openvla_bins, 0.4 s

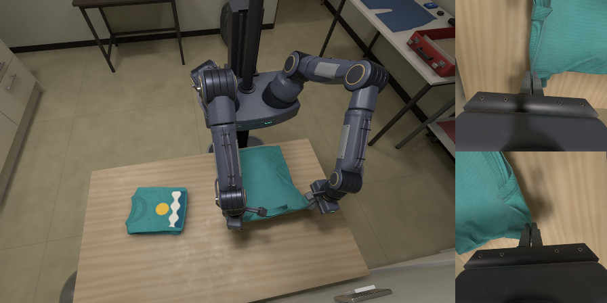R 41 253 827, 12 54 84, -14 84 -52, 2. L 322 209 859, -15 54 83, -18 -84 51, 2. Base. Camera 969, 1 -53 -85

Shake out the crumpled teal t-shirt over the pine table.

133 162 128 128 123 121 0 133 162 129 128 128 128 0 128 128 128
